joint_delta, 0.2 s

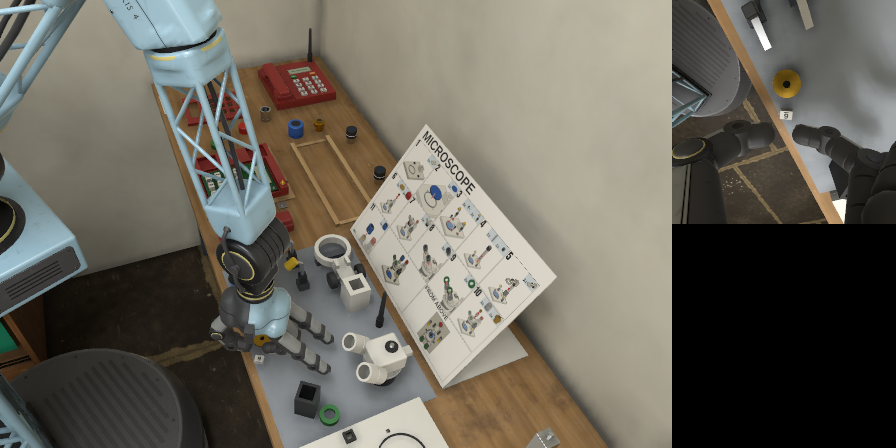R joints 44 34 -10 133 20 16 -22, 326 -361 46, -3 2 -100, 65 -76 -3, 17, tips 0 -21 158, 30 124 158, 0 19 160, -30 123 159. Torso joints 492. Base. Camera 21 -802 933, 51 46 -72, 70 -71 5

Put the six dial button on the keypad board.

R509502508502503492495499t500500500i500501500m500500500r500502498 B500500500
